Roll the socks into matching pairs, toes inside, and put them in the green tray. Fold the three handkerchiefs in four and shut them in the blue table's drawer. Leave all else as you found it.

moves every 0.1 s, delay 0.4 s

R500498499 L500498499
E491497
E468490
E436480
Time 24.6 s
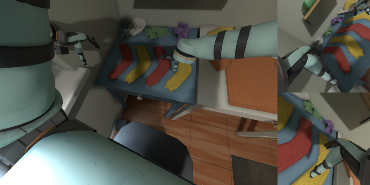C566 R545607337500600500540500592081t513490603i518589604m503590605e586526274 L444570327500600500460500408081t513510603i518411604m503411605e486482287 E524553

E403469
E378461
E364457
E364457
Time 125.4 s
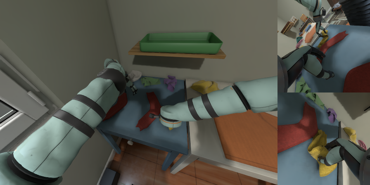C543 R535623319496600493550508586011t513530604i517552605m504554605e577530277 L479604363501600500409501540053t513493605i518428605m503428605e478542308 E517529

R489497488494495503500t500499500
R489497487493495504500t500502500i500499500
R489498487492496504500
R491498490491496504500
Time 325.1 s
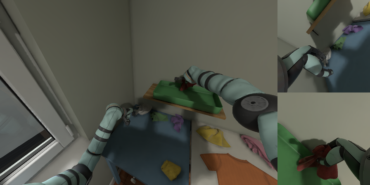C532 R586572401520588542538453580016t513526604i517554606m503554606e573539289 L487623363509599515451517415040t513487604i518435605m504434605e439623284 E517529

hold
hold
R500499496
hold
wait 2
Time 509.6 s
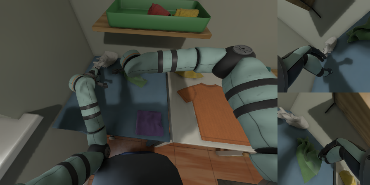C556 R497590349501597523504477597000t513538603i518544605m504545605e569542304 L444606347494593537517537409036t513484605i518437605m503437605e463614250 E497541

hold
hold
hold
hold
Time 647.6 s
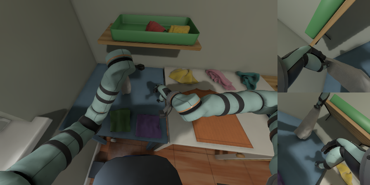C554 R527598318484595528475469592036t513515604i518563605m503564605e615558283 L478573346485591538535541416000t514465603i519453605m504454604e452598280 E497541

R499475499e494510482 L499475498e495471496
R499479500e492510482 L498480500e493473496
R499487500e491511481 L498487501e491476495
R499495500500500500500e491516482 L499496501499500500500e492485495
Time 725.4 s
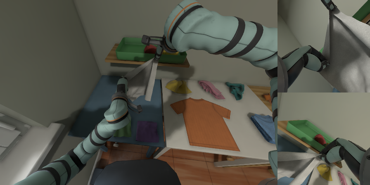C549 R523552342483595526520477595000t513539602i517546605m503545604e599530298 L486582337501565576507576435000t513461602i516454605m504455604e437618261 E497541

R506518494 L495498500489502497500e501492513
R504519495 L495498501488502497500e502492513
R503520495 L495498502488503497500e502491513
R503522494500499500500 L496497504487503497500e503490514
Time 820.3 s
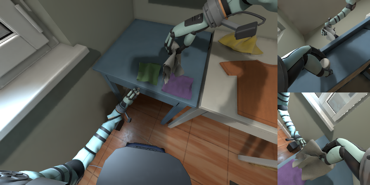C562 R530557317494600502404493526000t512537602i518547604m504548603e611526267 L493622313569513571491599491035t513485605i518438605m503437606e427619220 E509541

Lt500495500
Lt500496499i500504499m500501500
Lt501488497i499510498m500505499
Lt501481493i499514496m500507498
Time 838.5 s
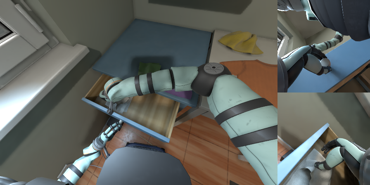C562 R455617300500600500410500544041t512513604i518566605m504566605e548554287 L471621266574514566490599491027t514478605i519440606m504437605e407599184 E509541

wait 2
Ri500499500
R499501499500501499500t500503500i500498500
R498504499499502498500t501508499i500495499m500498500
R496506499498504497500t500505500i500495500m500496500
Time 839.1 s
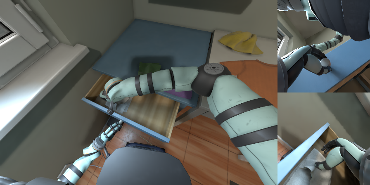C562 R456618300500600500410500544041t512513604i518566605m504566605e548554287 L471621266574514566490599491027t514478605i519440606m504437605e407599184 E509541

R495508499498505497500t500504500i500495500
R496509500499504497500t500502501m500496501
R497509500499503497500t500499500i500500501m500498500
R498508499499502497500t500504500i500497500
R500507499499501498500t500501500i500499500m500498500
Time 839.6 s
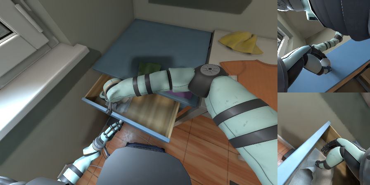C562 R455620300503600498412504548032t513518604i518561605m504564605e544555286 L471621266574514566490599491027t514478605i519440606m504437605e407599184 E509541

R500506499t500505499i500496499m500498500
R500505499500500499500t501511497i500492498m500495499
R500504500t500499500i500501500m500499500
R500503500
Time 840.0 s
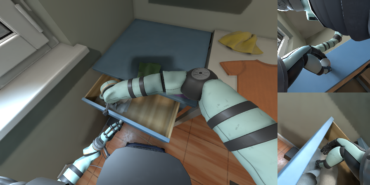C562 R454624300507600496414508551029t513519604i518560606m504561605e541557285 L471621266574514566490599491027t514478605i519440606m504437605e407599184 E509541

Ri500506501
R501501499t500495501i500508501m499504501
R502501499i500509502m499504501
R502501498t500497500i500511501m499505501
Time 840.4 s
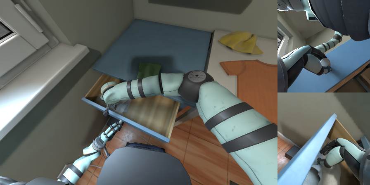C562 R453627301509599495415510551019t513525603i518554604m504557605e540559284 L471621266574514566490599491027t514478605i519440606m504437605e407599184 E509541

R502501498500500500500t500496500i500513501m500507501
R503502498500500501500t500498500m500505501
R503502498t500495500i501515500m500509500
R503502498501500501500t500497500i501511500m500506500
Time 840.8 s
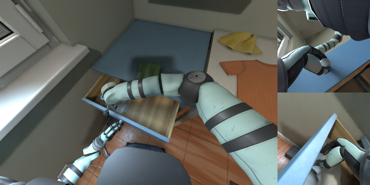C562 R454627300508600495415510551027t513519604i517557605m503560605e540559284 L471622266574514566490599491027t514478605i519440606m504437605e407599184 E509541

R504502498t500493500i501516500m500510500
R504502497500500500500t500497500i501510500m500506500
R504502497500500500500t500492500i501514499m500510500
R503502497500500500500t500496500i500509499m500505500
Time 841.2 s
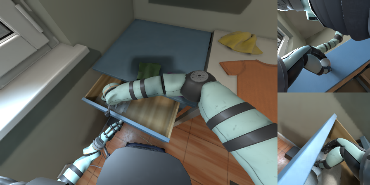C562 R455627300506600496414508551039t513515604i517566605m503566605e542559285 L471622266574514566490599491027t514478605i519440606m504437605e407599184 E509541

R503502498500500500500t500493500i500512499m500508500
R503502498500500500500t500496500i500507499m500504500
R503501497t500493500i501509499m500507500
R503501497i501506499m499504500
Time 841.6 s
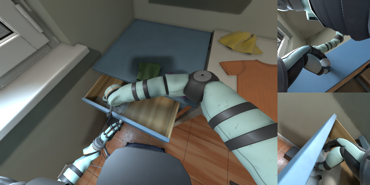C562 R456627299505600497414505551055t513509604i518576605m504576605e545560285 L471621266574514566490599491027t514478605i519440606m504437605e407599184 E509541

R503501497t500493500i501507499m499506500
R503501497500500500500i501504500
R503501498t500494500i501505500m499505501
R503500498i501502500 Lt499480493m500508497
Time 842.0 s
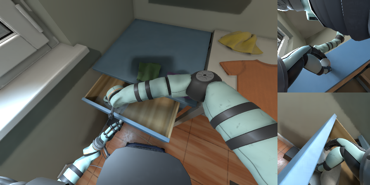C562 R457627298504600498414504551069t513503605i517585604m504583604e547560285 L471621266574514566490599491027t514478605i519440606m504437605e407599184 E509541

R503500498t500495500i500502499m500505501
R503501498t500496499i500499500m500505500
R503501497i499498501m500504500
Rt500498499
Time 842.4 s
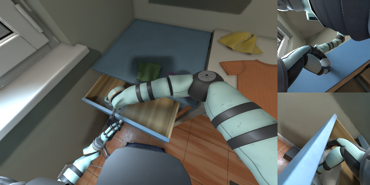C562 R459627298503600498414503551081t513496605i518591604m503588604e548560286 L471621266574514566490599491027t514478605i519440606m504437605e407599184 E509541

hold
R501500499m500500501
Rm500499501
Rm500498501
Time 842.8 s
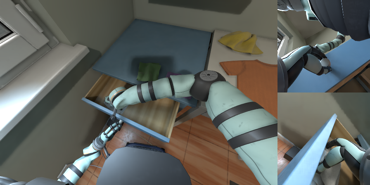C562 R460627297503600498414503551081t512491604i518588605m503593604e549560286 L471621266574514566490599491027t514478605i519440606m504438605e407599184 E509541

Rm500497501
Rm500496501
Ri500499500m500495501
R500495499500500500500m500494501
R500489499t500502501i500498501m500493501
R500483499t500508502i500494501m500497500
R501479500t500503501i500497501e502484504
R505478502500499501500i500497500e507483504
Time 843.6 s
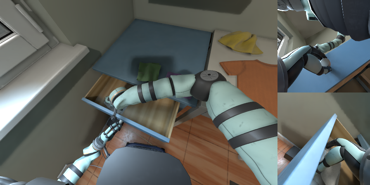C562 R460627297503600498414503551081t512490603i518588604m503592605e549560286 L471621266574514566490599491027t514478605i519440606m504438605e407599184 E509541

R509478504500498501500t500505501i500495501m500497500
R514478506500497501500t500503500i500497500m500496500
R517478509501496501500t500504500i500496500m500496500
R519479510501496501500t500502499m500496499
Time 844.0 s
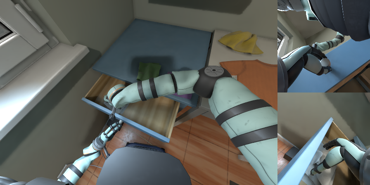C562 R460620297503600498414503551078t513495605i518584606m503587606e551554287 L471621266574514566490599491027t514478604i519440606m504438605e407599184 E509541

R518481509500497501500t500503500i500497500m500496500
R514486506500498500500t500503500m500495500
R509491504500498500500t500502500i500499500m500499500
R504495502t500508500i500496500m500498500
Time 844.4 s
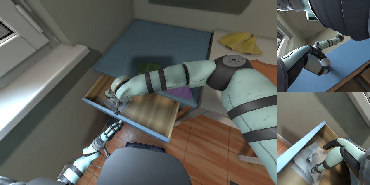C562 R467611301501600500412501547070t513499605i518579606m503583606e560548289 L471622266574514566490599491027t514478604i519440606m504438605e407599184 E509541

R501497500t500501500i500501500
Rt500508500i500495500m500496500
R500499499t500497500i500501500m500498500
R499500499m500499500
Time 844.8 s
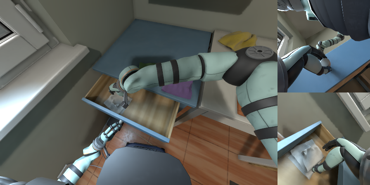C562 R472606303500600500410500544064t513502605i517577606m503579605e565545289 L471622266574514566490599491027t514478604i519440606m504438605e407599184 E509541

R496503499
R493507499500499500500t500496500i500502500m500502500
R488513499500497500500
R484517499501496500500i500502500m500502500
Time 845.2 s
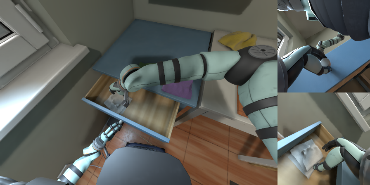C562 R472606303500600500410500544057t513506605i517575606m504576605e565545289 L471621266574514566490599491027t514478604i519440606m504438605e407599184 E509541

R482520499501497500500t500499500
R482522499500497500500t500499500i500502500m500501500
R487520499500497500500m500501500
R492517499
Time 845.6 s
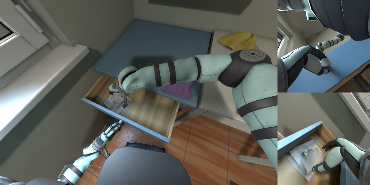C562 R469609303500600499409500542064t512501605i518577606m503578605e562547289 L471622266574514566490599491027t514478604i519440606m504438605e407599184 E509541

R496514499
R499513499
R500512499
R500511499 Li498515495m501507498
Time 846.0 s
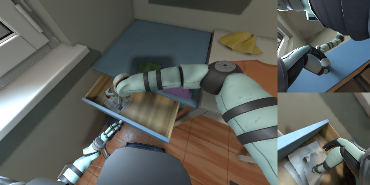C562 R462620303500600499407501537067t512500605i518579606m503579605e553556287 L471621266574514566490599491027t514478604i519440606m504438605e407599184 E509541

R500508499
R500504500501500501500i500501500m500499500
R500501501501499501500t500506500i500497500m500497500
R500501503500499500500t500512501i500493501m500496500
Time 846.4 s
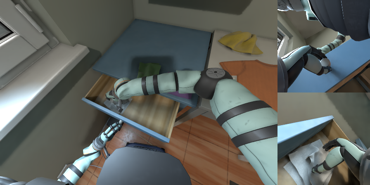C562 R461626303500600499407500537067t512500605i518579606m503579605e552560286 L471621266574514566490599491027t514478604i519440606m504438605e407599184 E509541

R499501506500498499500t500515501i500491501m500495500
R498501507500497500500t500511500i500494500
R497501509500496500500t500504499i500498499
R497502511500496500500t500500499e492499500
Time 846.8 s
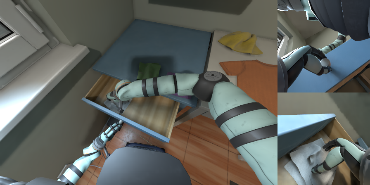C562 R461628304499600500407499536065t513500605i518578606m504578605e552561286 L471622266574514566490599491027t514478604i518440605m504438605e407599184 E509541

R497502513500496500500t499501499i500500499m500497500
R497501513501495500500i500499500m500497500
R497501512501495500500t499502500m500497500
R498501511500496500500i500498500m500497500
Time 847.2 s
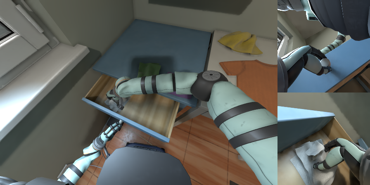C562 R460628308500600500405500532051t514509605i518572606m504573605e549560286 L471622266574514566490599491027t514478604i518440605m504438605e407599184 E509541

R498501509500497500500
R498501506500498500500
R499500504
R500498502501499500500
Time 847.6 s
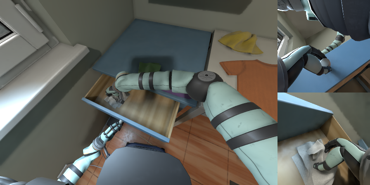C562 R458628313500600500403500525049t514509604i518571605m504570605e546562285 L471621266574514566490599491027t514478604i518440605m504438605e407599184 E509541

R500493500
R500487500t499501500
R500484499t499498500i500502500m500504501
R500486499t499497500
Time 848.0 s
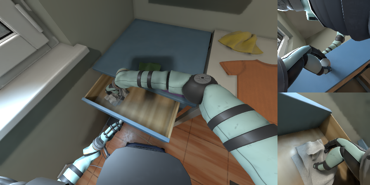C562 R458628315500600500403500522048t514509605i518569605m504568605e545562284 L471621266574514566490599491027t514478604i518440605m504437605e407599184 E509541

R500490499500501499500t500491500i500508500m500509500
R500494499500502499500t500497500i500502500m500502500
R501496498500504500500t500494500i500506500m500506500
R501496497499507501500t500497500i500502500m500503500e502491502
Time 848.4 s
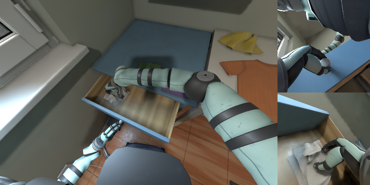C562 R458623315499600500402499522049t513509605i518570605m504570605e546559285 L471621266574514566490599491027t514478604i518440605m504437605e407599183 E509541

R501496498500509500500
R502496498500511500500t500501500i500499500m500499500
R502497497500513500500t500501500
R502497496500514500500t500502500i500498500m500497500
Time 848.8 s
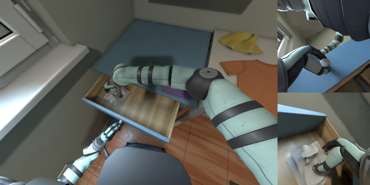C562 R458621315500600500404500527060t513503605i518576605m504576606e547556286 L471621266574514566490599491027t514478604i518440605m504437605e407599183 E509541

R502497496500515499500t500502500i500498500m500499500
R502496496500516499500t500508500i500495500m500498499
R502497496500517500500t500503500i500498500m500498500
R502498497500518500500t500505500i500497500m500497500
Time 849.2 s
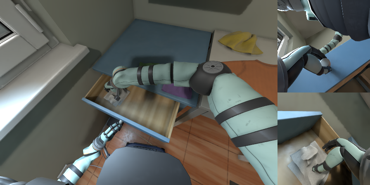C562 R459620314500600500410500544061t513502605i518576605m504576606e547551287 L471621266574514566490599491027t514478604i518440605m504437605e407599184 E509541

R502498497500518500500t500501500
R502497496500518500500t500503500i500498500m500499500
R502497496500518500500t500509500i500493500m500497500
R502498496500517500500t500502500i500497500m500496500e492497499
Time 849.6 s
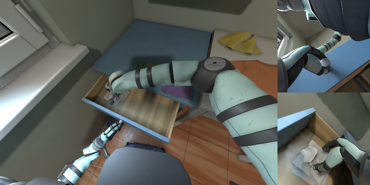C562 R460619313500600500424500565054t513507605i518572605m504574605e546550287 L471621266574514566490599491027t514478604i518440605m504437605e407599184 E509541

R502498497500516500500t500504500i500497500m500497500
R502498497500515499500t500499500
R502498496500513499500m500498500
R501498497501512500500i500499500m500497500
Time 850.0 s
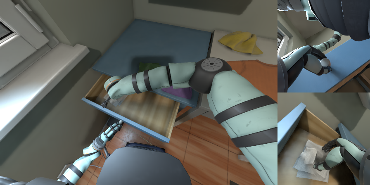C562 R461619312500600500444500583045t513512605i518568605m504571605e544549287 L471621266574514566490599491027t514478604i518440605m504437605e407599184 E509541

R501498497501510500500t500503500i500497500m500499500 Lt498479493i499515496
R501498498500508500500t500501500i500499500m500498500
R501498499500506500500
R501499499500504499500
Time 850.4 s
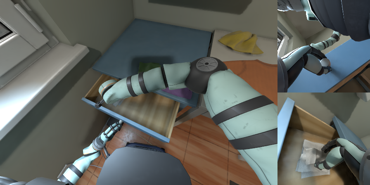C562 R461618311500600500464500593043t513512605i518567605m504568605e540549286 L471621266574514566490599491027t514478604i518440605m504437605e407599183 E509541

R500499499
R500498499500500500500
hold
R500499499
